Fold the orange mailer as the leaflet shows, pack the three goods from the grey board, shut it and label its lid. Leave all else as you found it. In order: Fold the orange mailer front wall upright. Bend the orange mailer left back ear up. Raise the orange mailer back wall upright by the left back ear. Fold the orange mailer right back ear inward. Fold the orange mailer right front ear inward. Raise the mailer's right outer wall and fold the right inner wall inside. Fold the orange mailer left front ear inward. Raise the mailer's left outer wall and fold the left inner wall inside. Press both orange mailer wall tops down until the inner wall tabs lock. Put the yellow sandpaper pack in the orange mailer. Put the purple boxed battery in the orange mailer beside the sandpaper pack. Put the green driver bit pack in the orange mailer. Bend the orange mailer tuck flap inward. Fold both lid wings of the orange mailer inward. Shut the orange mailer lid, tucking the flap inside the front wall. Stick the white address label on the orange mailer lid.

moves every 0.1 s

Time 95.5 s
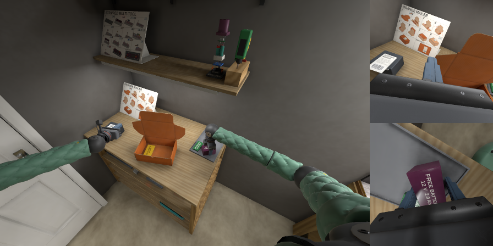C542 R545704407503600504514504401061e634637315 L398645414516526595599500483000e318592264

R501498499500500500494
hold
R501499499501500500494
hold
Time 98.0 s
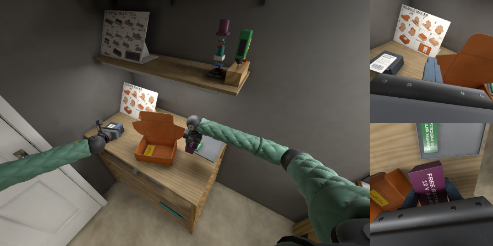C542 R511680398498600504592504462056e624628332 L398646414516526595599500483000e318592264

R471499499500482500500
R464498501500483500500e467500520
R456498503501488501500e459501522
R449498506501494501500e450504522
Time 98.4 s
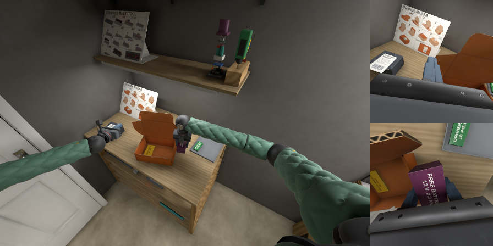C542 R494681399496600504598504482056e611628339 L398646414516526595599500483000e318592264

R448498507500498500500e446505520
R447497508e443503519
R447497508e443502516
R448497508e443501514
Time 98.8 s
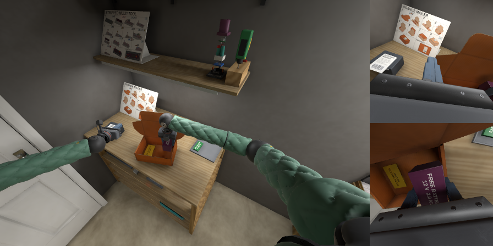C542 R470681403497600504599504483056e590630346 L399646414516526595599500483000e319592263

R448498507e442499513
R451498506e445497510
R470496504
R492497501
